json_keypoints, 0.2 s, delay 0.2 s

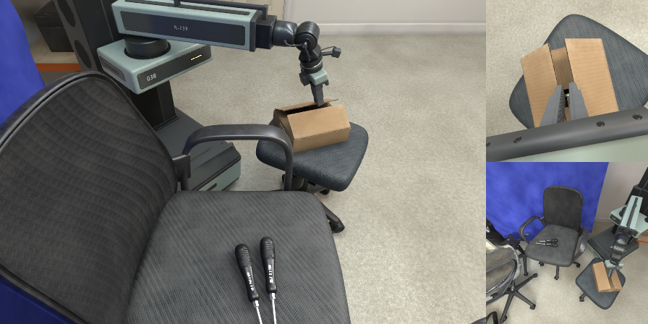R 571 336 602, 16 29 -94, 88 -47 0, 10. Camera 1037 -524 1251, -49 50 -72, 71 70 0
{"arm": {"points": [552.2, 301.2, 714.7, 557.6, 343.4, 601.5, 584.3, 329.2, 601.5]}}

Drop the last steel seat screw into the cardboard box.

{"arm": {"points": [552.2, 301.3, 714.6, 522.3, 362.2, 601.3, 619.6, 310.4, 601.4]}}
